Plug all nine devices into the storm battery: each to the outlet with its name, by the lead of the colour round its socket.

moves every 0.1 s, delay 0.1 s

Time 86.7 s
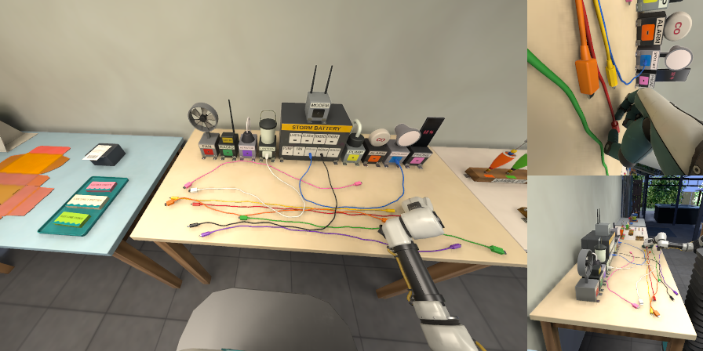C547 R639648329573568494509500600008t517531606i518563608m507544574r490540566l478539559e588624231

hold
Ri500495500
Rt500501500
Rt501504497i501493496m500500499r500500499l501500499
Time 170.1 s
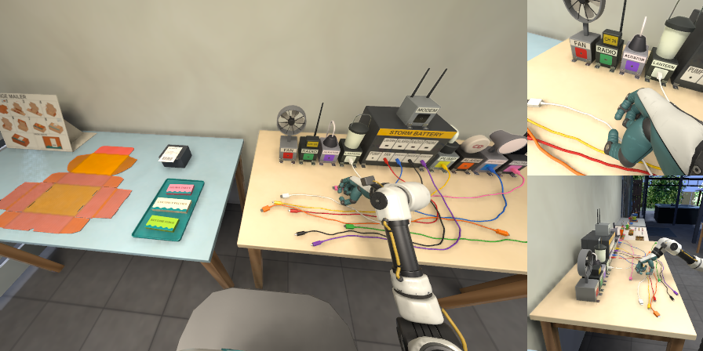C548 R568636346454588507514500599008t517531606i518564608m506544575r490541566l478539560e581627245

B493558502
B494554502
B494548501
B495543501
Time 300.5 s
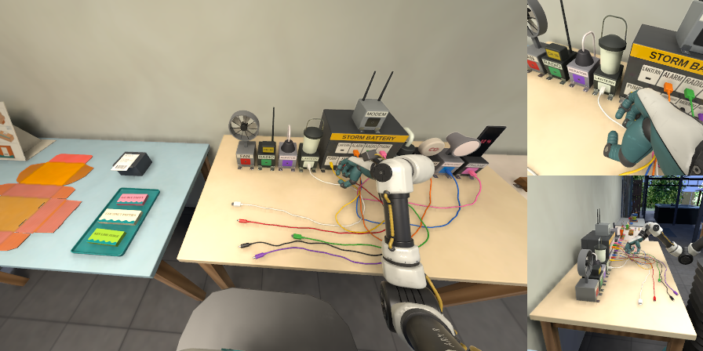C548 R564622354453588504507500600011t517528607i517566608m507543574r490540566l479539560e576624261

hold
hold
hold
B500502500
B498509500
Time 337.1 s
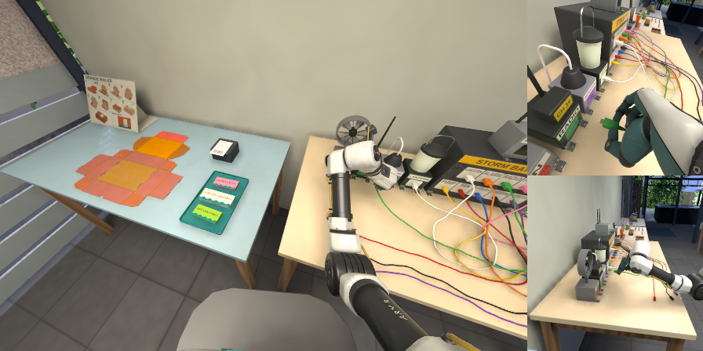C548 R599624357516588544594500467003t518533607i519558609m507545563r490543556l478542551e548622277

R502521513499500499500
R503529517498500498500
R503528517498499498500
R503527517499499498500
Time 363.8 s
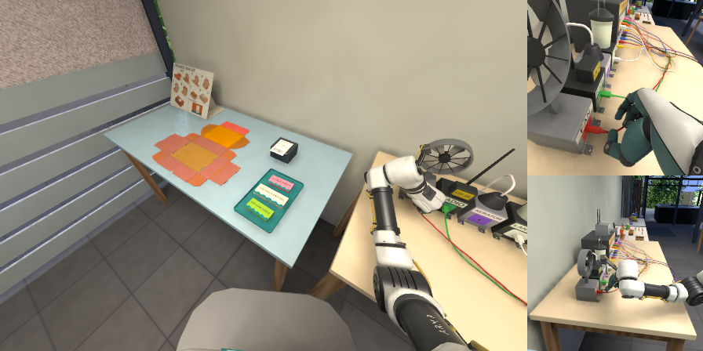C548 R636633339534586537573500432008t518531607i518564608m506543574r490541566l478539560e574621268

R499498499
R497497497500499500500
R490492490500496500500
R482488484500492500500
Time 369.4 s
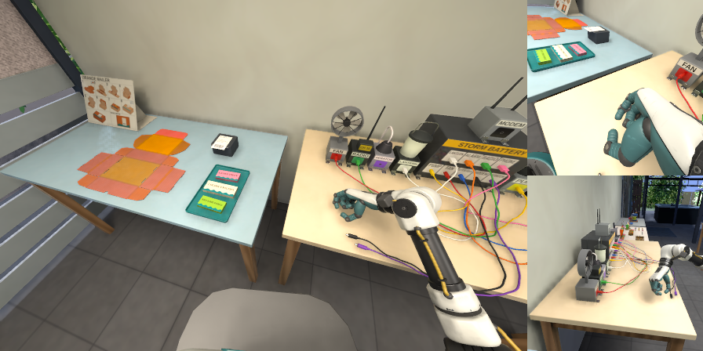C547 R562637329455588486470500595008t518531607i518564608m506543574r490541566l478539560e594619240

B480488441
B484490453
B489493466
B494496483
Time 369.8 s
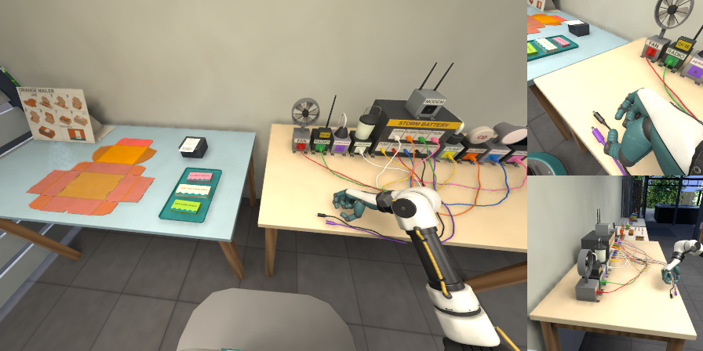C547 R562636329455588486470499595008t518531607i518564608m506543574r490541566l478539560e594619239

hold
hold
hold
hold
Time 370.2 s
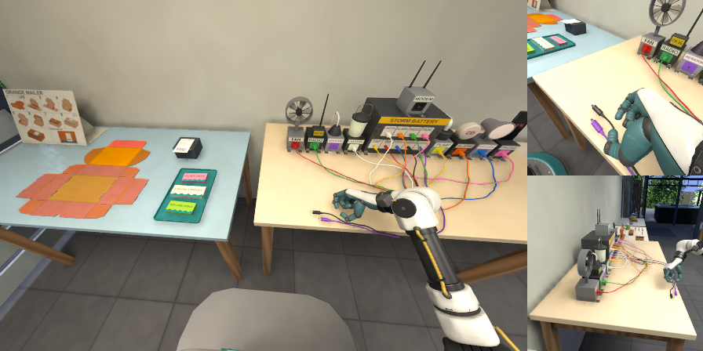C548 R562636329455588486470500595008t518531607i518564608m506543574r490541566l478539560e595619236

hold
hold
hold
hold
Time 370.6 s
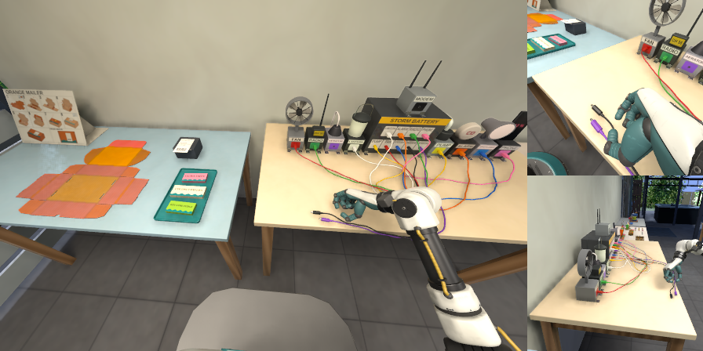C547 R562637329455588486470500595008t518531607i518564608m506543574r490541566l478539560e595619237

R499499498500507500500
R499499495500514500500
R500499494500519500500
R499498494500519500500
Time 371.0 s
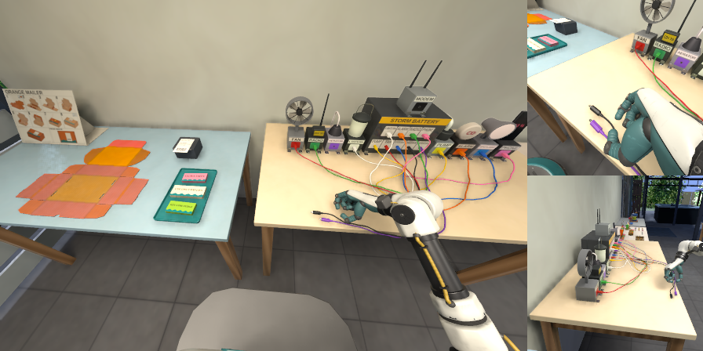C548 R562637328454588491481500598008t518531607i518564608m506543574r490541566l478539560e596618233

R499498495500519499500
R498499495500519499500
R499499495500519500500
R499499495500518500500
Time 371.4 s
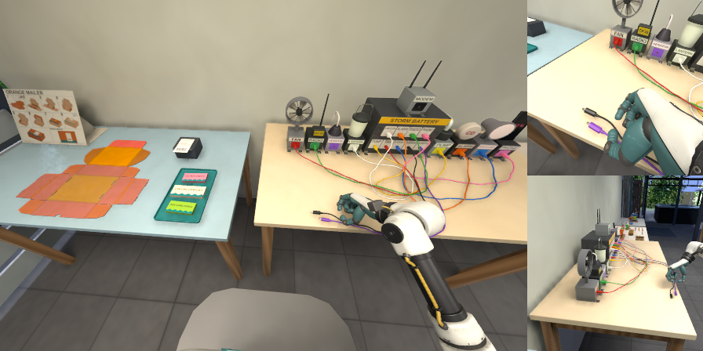C547 R563637327453588503506500600008t518531607i518564608m506543574r490541566l478539560e593621226

R499499496500512500500
hold
hold
hold
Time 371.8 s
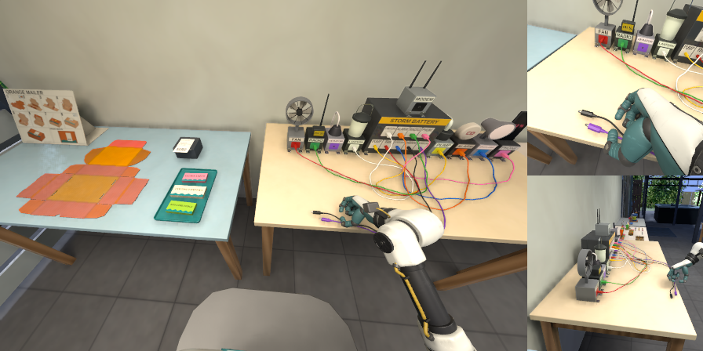C547 R563637326454588509520500598008t518531607i518564608m506543574r490541566l478539560e588624222

hold
hold
R498499501
R498499502
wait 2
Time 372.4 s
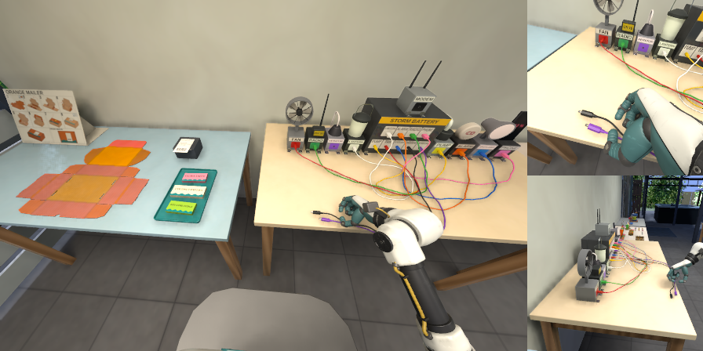C547 R562637326454588509520500598008t518531607i518564608m506543574r490541566l478539560e587625223

hold
R488508502
R478516504
R474523505
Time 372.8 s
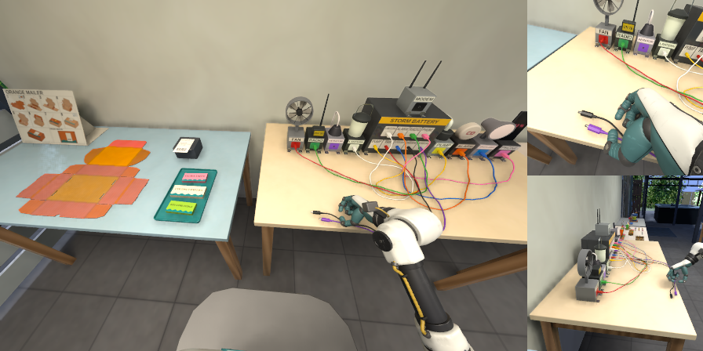C547 R562637326454588509520500598008t518531607i518564608m506543574r490541566l478539560e585626223

R481523504
R490522502
R497518500
R500510500
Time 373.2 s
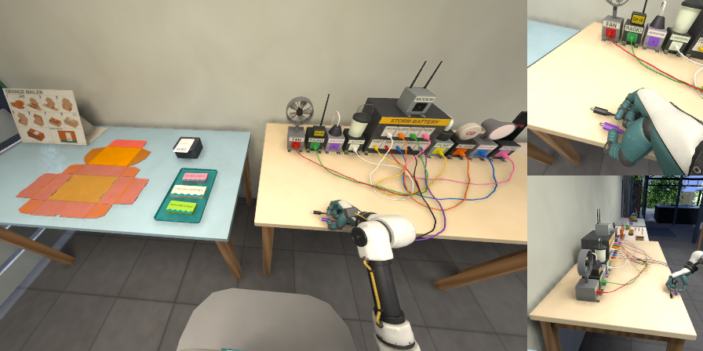C548 R555647328454588509520500598008t518531607i518564608m506543574r490541566l478539560e566635225

hold
hold
Rt499505500i500495500
hold
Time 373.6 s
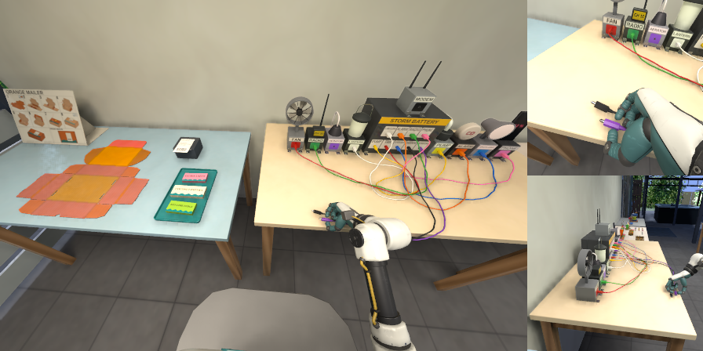C547 R555649328454588509519500598008t518531607i518564608m506543574r490541566l478539560e564635225

Ri501495500
Ri501495500
Rt500497500i500499500
Rt500505496i501492496m500500499r500500499l501500498
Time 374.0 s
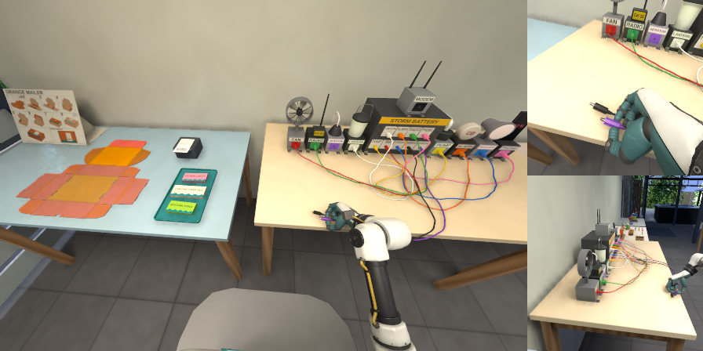C547 R555649328454588509520500598001t518535607i518560608m506543574r490541566l478539560e564635225

Rt502514492i503485491m500500497r500500497
Rt502520488i504481487l501500497
Ri504482489m500500497r500500497
Rm500500497r500500497l501500497
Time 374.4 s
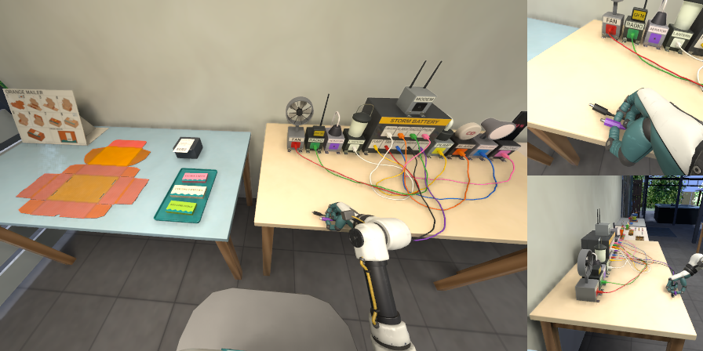C547 R555649328454588509520500598000t518536605i519557607m506543572r490540564l479539558e564635225

Rm500500497r500500497
Rt502519489i504481488m500500497r500500497l500500498
Rm500500497r500500497l500500498
hold
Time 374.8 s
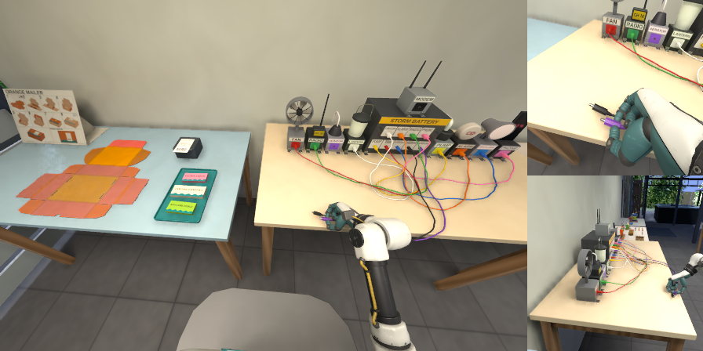C547 R555649328454588509520500598000t518536606i518558607m506543568r490540560l479539555e564635225

Rt503519488m500500497r500501497l500501498
hold
R499494500
R499478502m500501499r499501499l500501499
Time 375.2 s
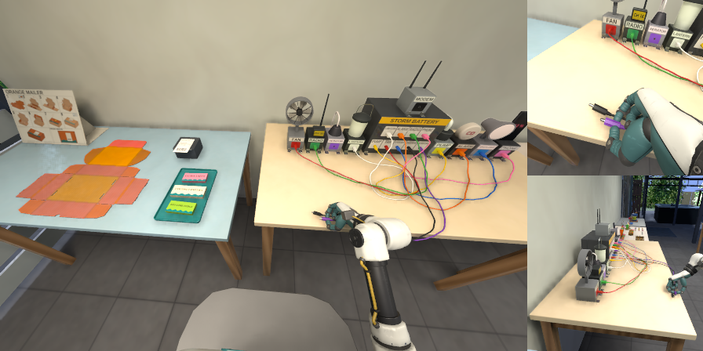C547 R555649328454588509520500598000t518536606i519558608m506543565r490541557l479540552e564635225

R500461508t502518489m500501499
R503451520t502514492i503485491m500501498l500501499
R506450530t501510495i502489494r500501498l500501498
R507452536500502500500t501509496i502490495m500501499r500501499l500501499
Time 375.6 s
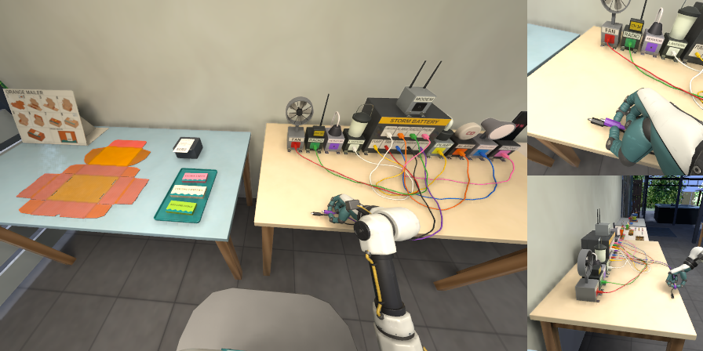C547 R555638331454588509520500598000t518536606i519557608m506544563r490542556l478541551e568634232

R507457536500505500500r500502499
R505465530500512500500t501509495r500501500
R504472523500518500500
R502476517500522499500t501510494i501489494
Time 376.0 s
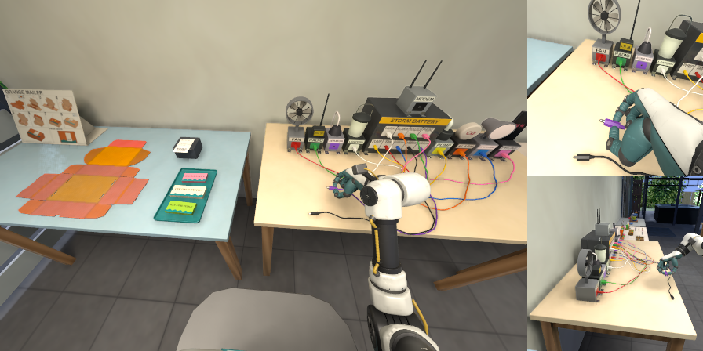C548 R558622344455588512526500597001t518536606i519557608m506545562r490543555l478542550e567631253

R502480514500522499500t502512493i502487493
R502482513500522499500t502515492i503486492
R503485513500522500500t502517490i503484490
R505485513500521499500t503519489i504483489
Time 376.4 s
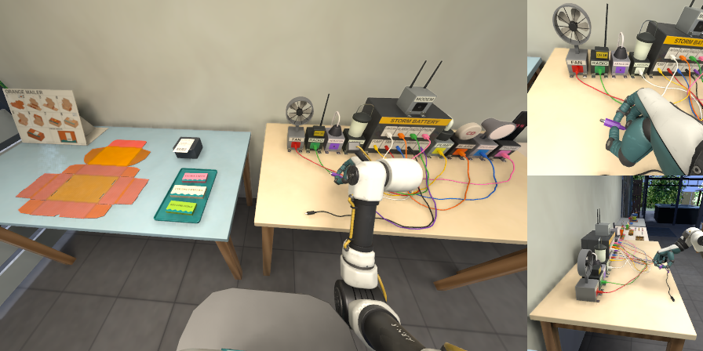C548 R560614351460588524552500585001t518535606i518557608m506545562r490543555l478542550e551629265

R506487513500521499500t503520487i504481487
R507488513500522499500t503518488i504483488
R507490513501522500500t503520487i504481487
R508492513501521499500t503519488i504482488
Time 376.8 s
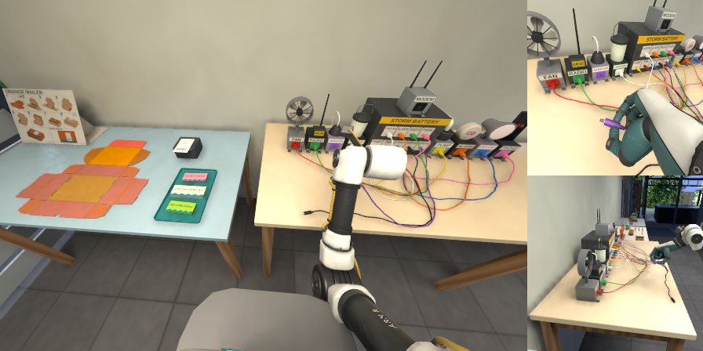C548 R563609357469588535574500567000t518536606i518557608m506545562r490543555l478542550e539625273

R510493513500521499500t502515492i503485491
R511495512500521499500t501510495i502489494m500500499r500501499
R513496512500522500500t501509495i502490495r500501500
R513498513500522500500m501500500
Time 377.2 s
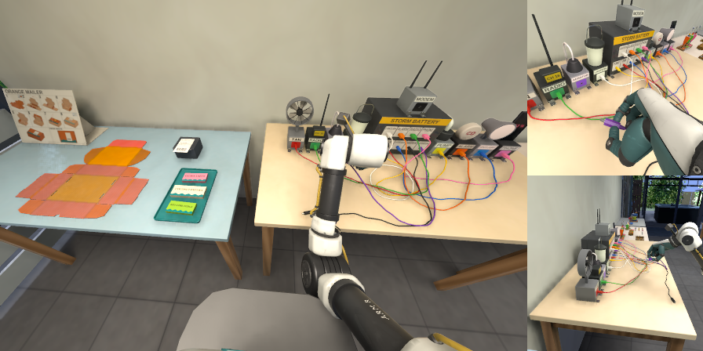C548 R568607362480588542590500543000t518536606i518557608m506545562r490543555l478542550e534621278

R514498514500522500500m500500501
R515498515500521500500
R516498518501521499500
R516498522500521499500
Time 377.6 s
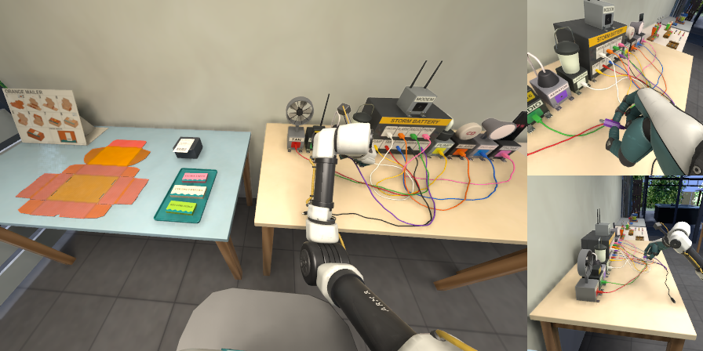C548 R574607368492588546599500516001t518535606i520557608m506545562r490544555l478542550e534616283

R513498521500518499500
R508497513500511500500
hold
R499498499
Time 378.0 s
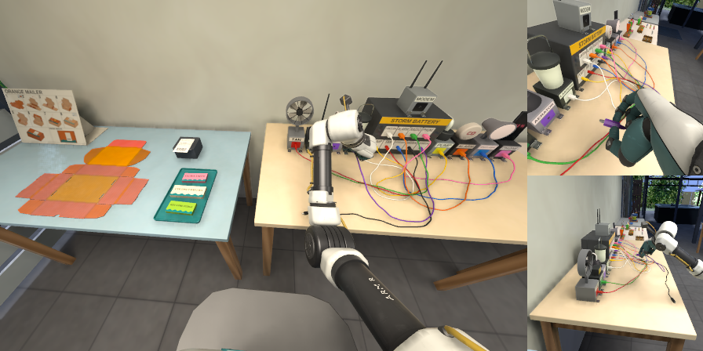C548 R580607375504588546600499493001t518535606i520557608m506545562r490544555l478542550e536610290

hold
hold
hold
B502500500
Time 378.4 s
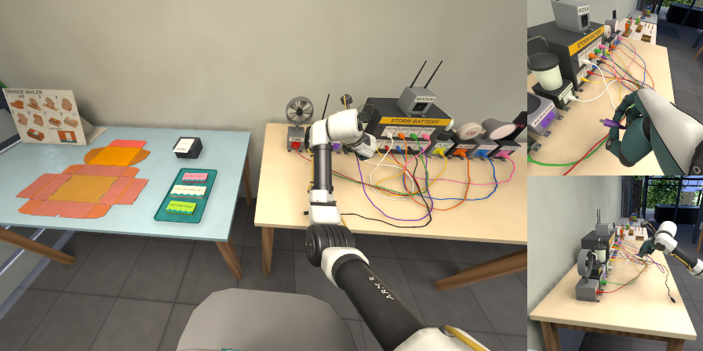C548 R580607376504588547600500492001t518535606i520557608m506545562r490544555l478542550e537610290

B508500500
B518499499
B528499499
B536499498
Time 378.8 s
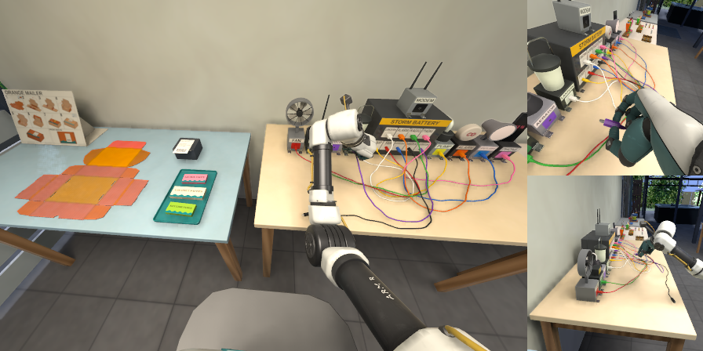C547 R580606376504588547600500492001t518535606i520557608m506545562r490544555l478542550e537610292

B541499498
B541498498
B538498499
B531499499
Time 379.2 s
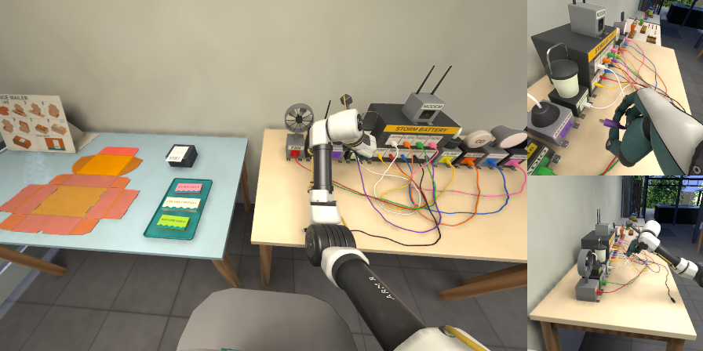C548 R580607376504588546600500492001t518535606i520557608m506545562r490544555l478542550e537609290

B522499499
B511500500
hold
hold
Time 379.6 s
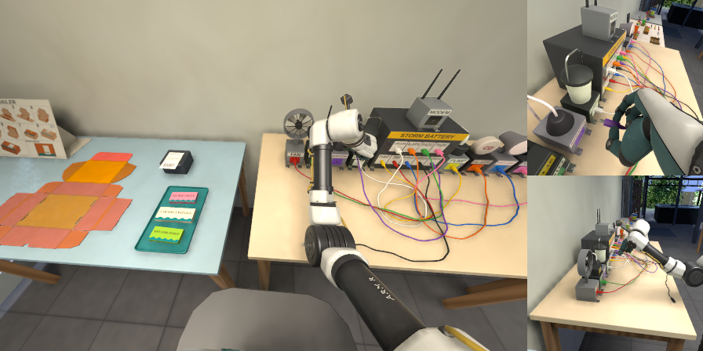C548 R580607374504588547600500492001t518535606i520557608m506545562r490544555l478542550e536610288

hold
hold
hold
hold
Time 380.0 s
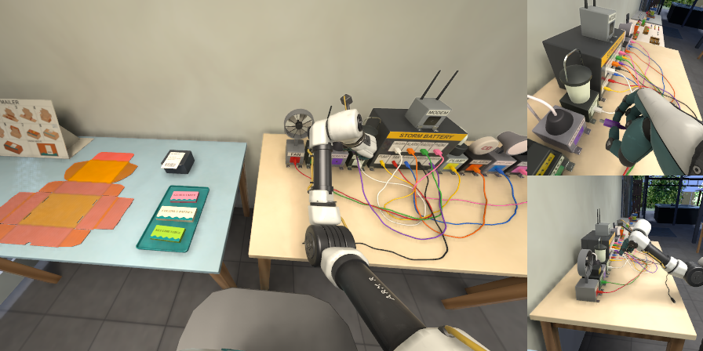C547 R580607376504588547600500492001t518535606i520557608m506545562r490544555l478542550e537610291

hold
hold
hold
hold
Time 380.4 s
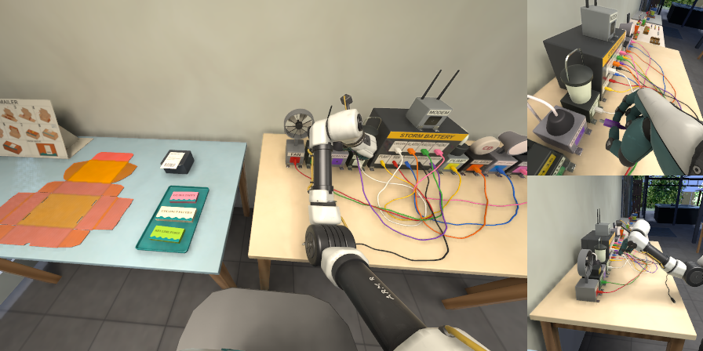C548 R580607375504588547600500492001t518535606i520557608m506545562r490544555l478542550e537610290

R499513500t503510495r500499500
R499528502500501500500
R500543502500502500500
R500547503501503500500
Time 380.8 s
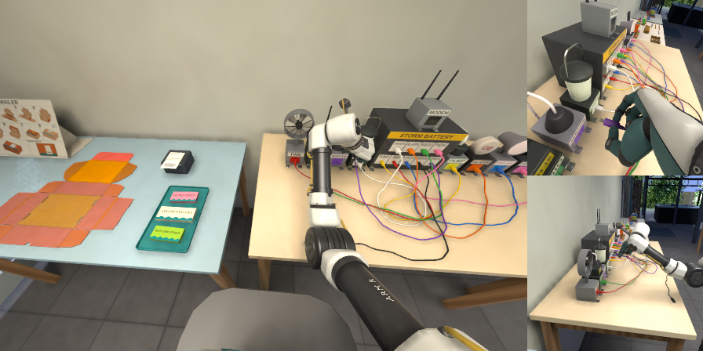C548 R580612376504588546600500492001t519535606i520557608m506545562r490543555l478542550e537611289

R500551503501503500500
R499551506502503500500
R500546513501503500500
R500539520501503500500
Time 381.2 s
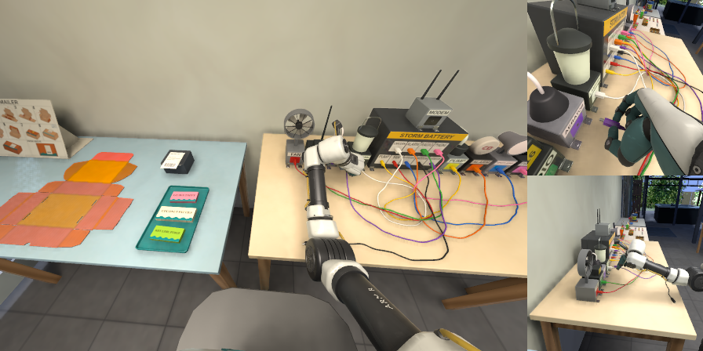C548 R581631378506588547599500488001t519535606i520557608m506545562r490543555l478542550e537616284

R501522524t501512494i501489493
R501509522t501514492i501487491
R501499514t502516491i503485490
R500498505t502515492i502486491
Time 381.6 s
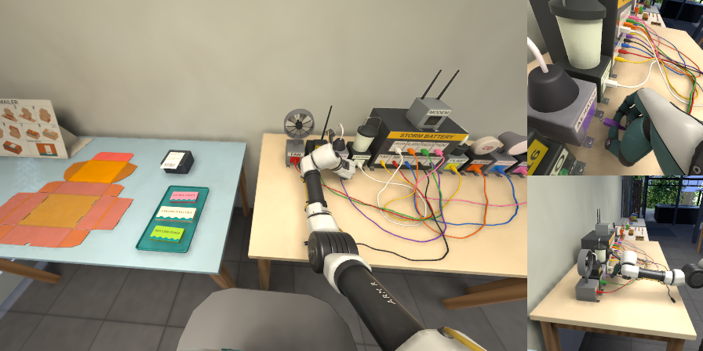C548 R581643386507588548599500486001t519535606i519557608m506545562r490543555l478542550e539612288

Rt501510495i500490494r499501500
Ri502491495
hold
hold
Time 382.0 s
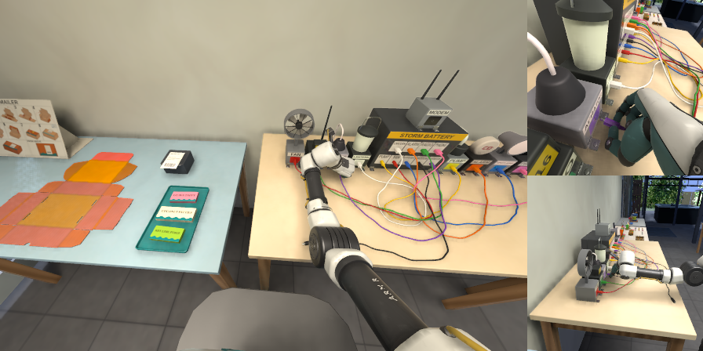C548 R581643388507588548599500486001t519535606i519557608m506545562r490544555l478542550e539611290

hold
hold
R499497498
hold
hold
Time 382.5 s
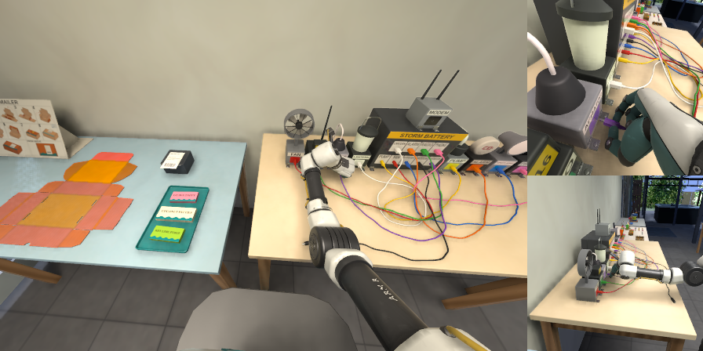C548 R581643388507588548599500486001t519535606i520557608m506545562r489544555l478542550e539611289

hold
R498498502499497500500
R498498505497495500500
R499498505498495500500
R499498504
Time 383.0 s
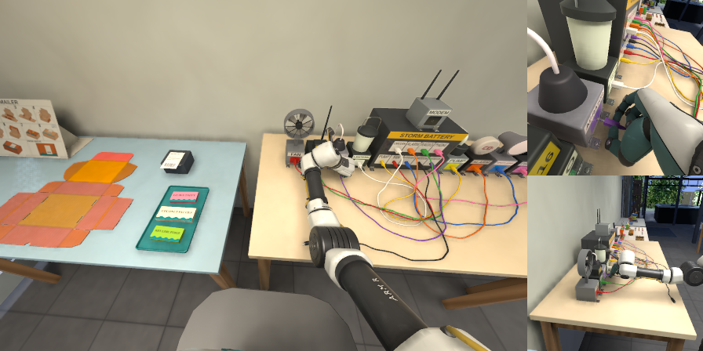C548 R581642389505588547599500489001t519535606i520557608m506545562r489544555l478542550e539610290

R499498503
R499497503
hold
R499496501500500500500i501489493
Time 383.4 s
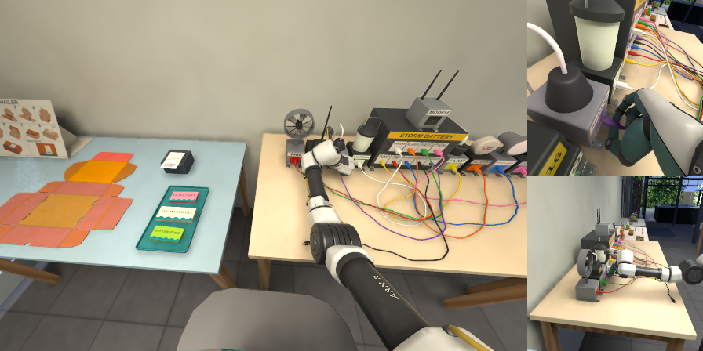C548 R581642390504589546600500491001t518536606i520557608m506545562r489544555l478542550e540609291

R499496502t502512494i501487492
Rt502514492i502486491
R498497502t503516491i503484489
Rt503518489i501481487
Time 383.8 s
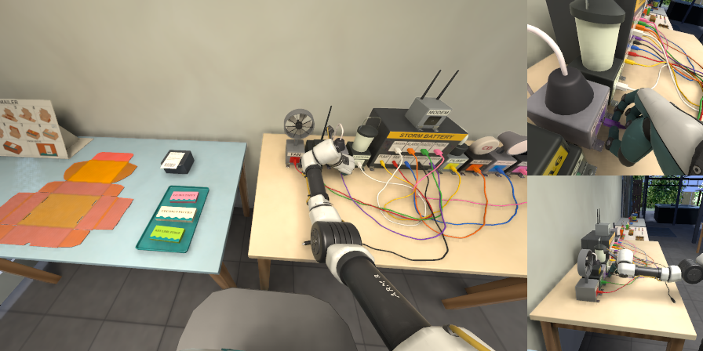C548 R582642391504589546600500491001t518536606i521557609m506545562r489544555l478542550e540608292

Rt504520488i504481486
hold
hold
R499497502
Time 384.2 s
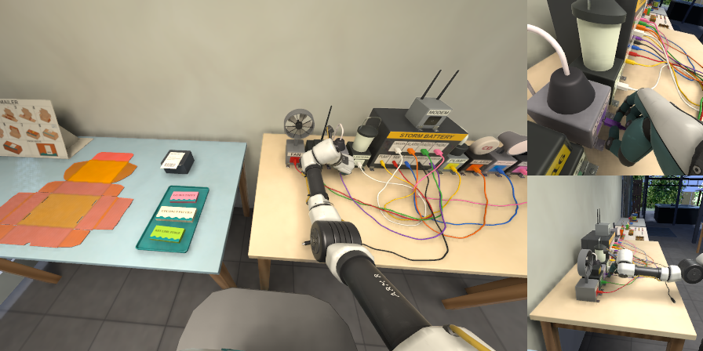C548 R581642391504589546600500491000t518536606i518557608m506545562r489544555l478542550e540608292

R499497503
R499497504
R499497505
hold
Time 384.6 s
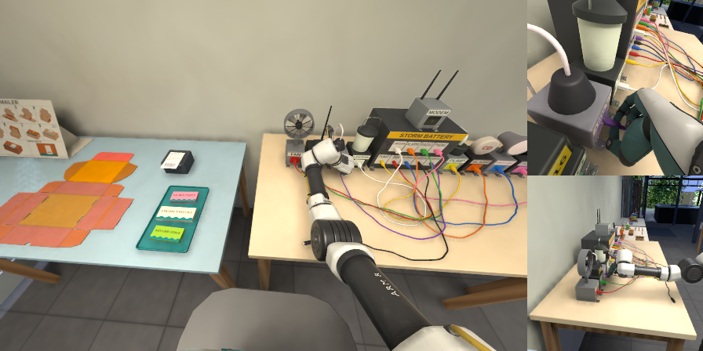C548 R581642392504589546600500491000t518536606i518557608m506545562r489544555l478542550e540607293

hold
hold
R498496504
R498495505
hold
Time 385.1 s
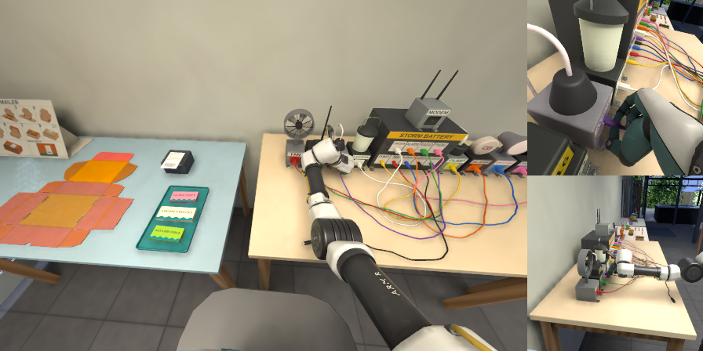C548 R581642392504589546600500491000t518536606i518557608m506545562r489544555l478542550e540606294

hold
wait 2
R499497502
Rt503515491i503485490
R499498501t501505497i501494497
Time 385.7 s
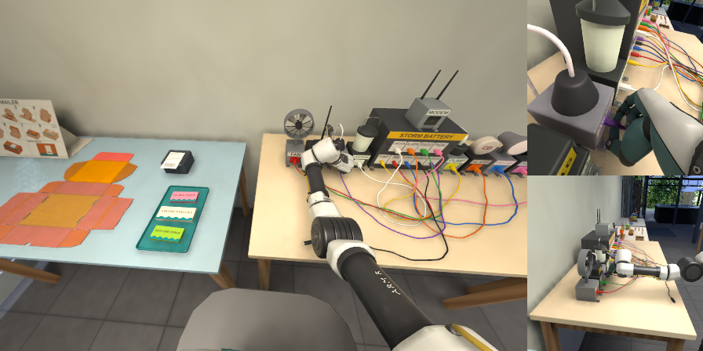C548 R581642393504589546600500491000t518536606i518557608m506545562r489544555l478542550e540606294

Rt500499500i500501500
Rt500497500i499503500
Rt500495500i499505500
hold
Rt500499500
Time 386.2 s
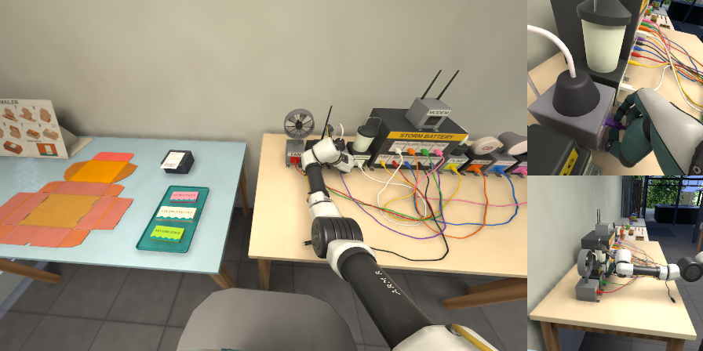C548 R581642393504589546600500491005t517533606i518561608m506545562r489544555l478542550e540606294

Rt500500501i500502500m500499505r500498504l501498503
Rm500498507r501497506l501497505
Rm500499508r501496505l501498506
R499497499m500500506r500499505
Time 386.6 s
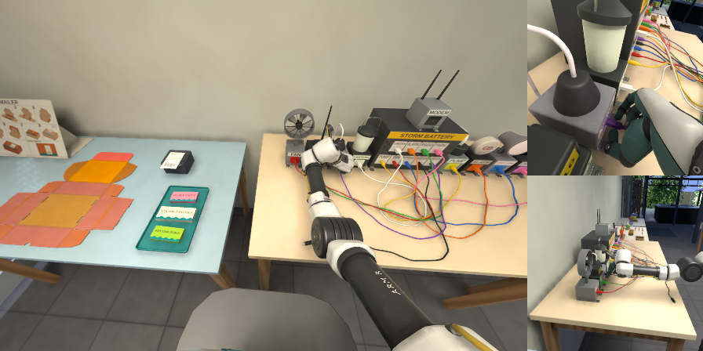C548 R581642393504589546600500491008t517531606i518564608m506544567r490542559l478540553e540606294

R499496497m500500505r500500504l500500504
R499493495m500500502l500499502
R498488489m500500502r500500502l500500502
R498481483r500500502
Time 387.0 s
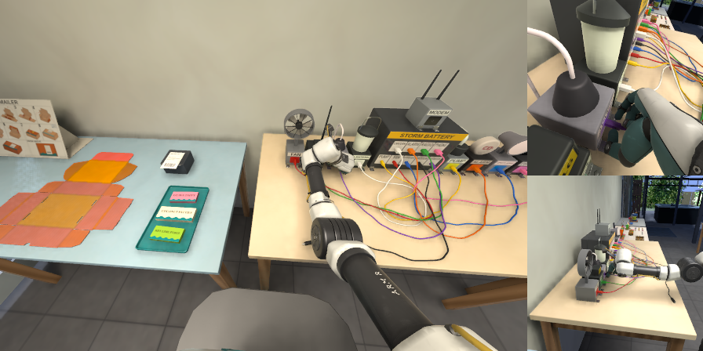C548 R581641392504589546600500491008t517531607i518564608m506543573r490540564l478539559e540606293

R498478478
R498478478
R498486485
hold
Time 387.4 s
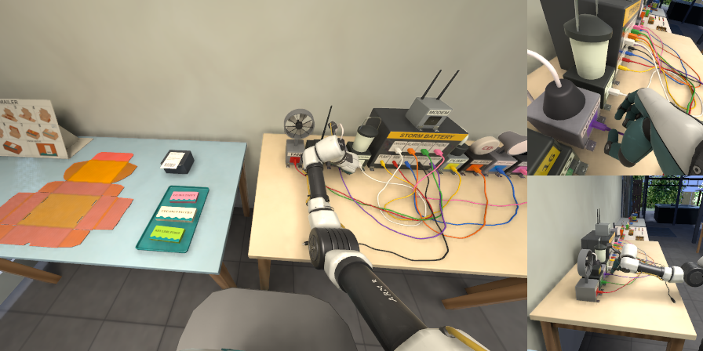C548 R581634385504589546600500491008t517531607i518564608m506543574r490540566l478540560e539612288

R499498499
hold
hold
hold
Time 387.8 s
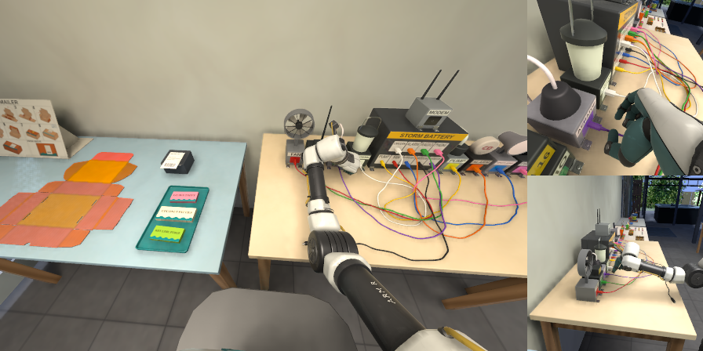C548 R581633384504589546600500491008t517531607i518564608m506543574r490540566l478540560e538612288

R500491488t500497500i500502500
R504483478
R515476473
R527473476
